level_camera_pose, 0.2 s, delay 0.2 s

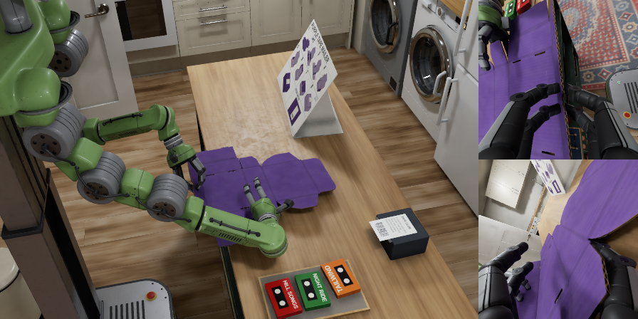R 5 1170 1164, -9 28 95, 49 85 -20, 90, tips 18 -55 147, 18 51 147, -18 52 147, -18 -51 148. L -199 1172 1219, 42 76 -49, -90 42 -12, 0, tips 19 9 144, 18 -3 142, -18 -1 141, -18 12 144. Base. Camera 2112, -4 66 75, 100 5 0
R501793541491528595549585480090t500500500i500500500m500500500r500500500 L450793555542576451410542488000t500500500i500500500m500500500r500500500 B500500500

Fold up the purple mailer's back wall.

R496797540485532593583555494086t500501499i500503499m500502499r500497499 L450798553539581455409540493000t500476484i500531476m500524484r500464478
